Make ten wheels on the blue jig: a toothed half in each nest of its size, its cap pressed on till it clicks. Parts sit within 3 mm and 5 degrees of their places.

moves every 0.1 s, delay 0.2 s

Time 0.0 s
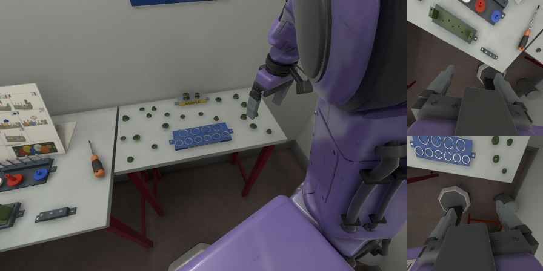C553 R545597346500600500584500554094e525507272 L357592277500600500584500554094e426515236 E468553

hold
B500500496
B500500486
B500500472
R502500500 L501500501 B500500457
L502499502 B500500444
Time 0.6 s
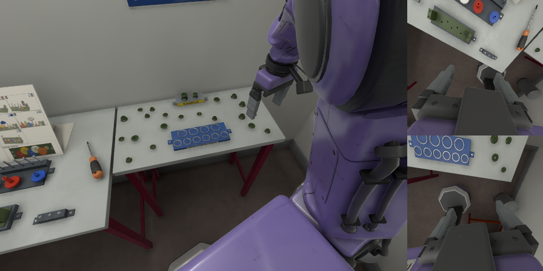C553 R545597346500600500584500554094e525507273 L357592277500600500584500554094e427515236 E468553

B500500433
L502499502 B500500425
R501500500 B500500420
R501500499 B500500418
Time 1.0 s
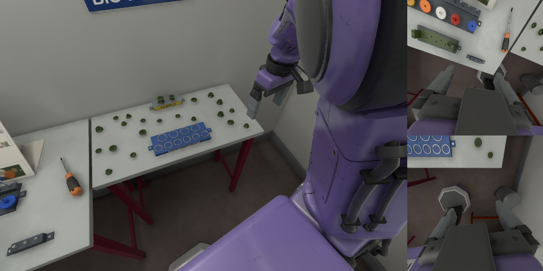C553 R546597346500600500584500554094e523507273 L357592278500600500584500554094e426515234 E468553

B500500419
L500500500 B500500423
B500500429
B500500438
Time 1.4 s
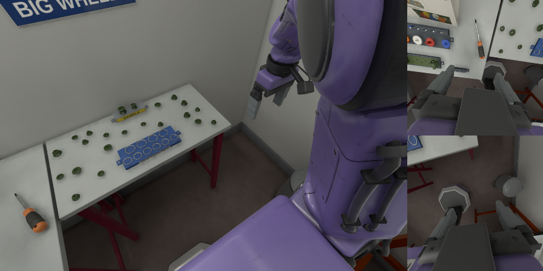C553 R546597346500600500584500554094e524507272 L357592278500600500584500554094e426515234 E468553

L499500499 B500500449
R499500500 B500500462
L499500498 B500500477
R498500500 B502500492
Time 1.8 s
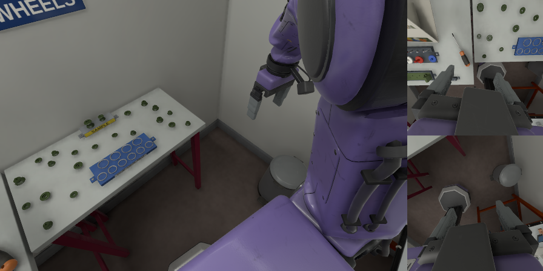C553 R546597346500600500584500554094e525507272 L357592278500600500584500554094e426515236 E468553

R498499500 L499500497 B509500505
B523500516
B538501526
R496502505 L496503503 B551502534
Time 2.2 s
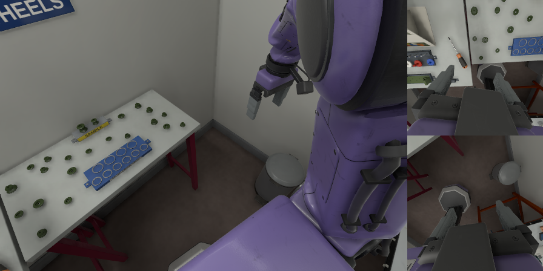C553 R545597346500600501584500554094e524507274 L356592278500600500584500554094e425515237 E468553

B559502539
R496501503 B565502541
B566502543
R500499498 B564503543
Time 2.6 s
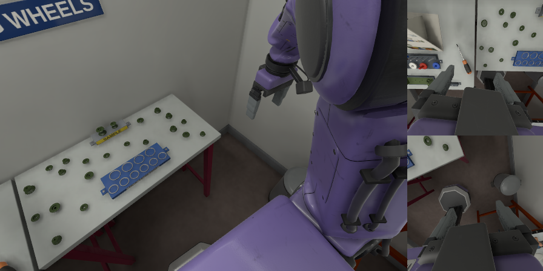C553 R545597346500600500584500554094e528507269 L356592277500600500584500554094e428515234 E468553

B557502538
B548502530
B534501521
B520501513
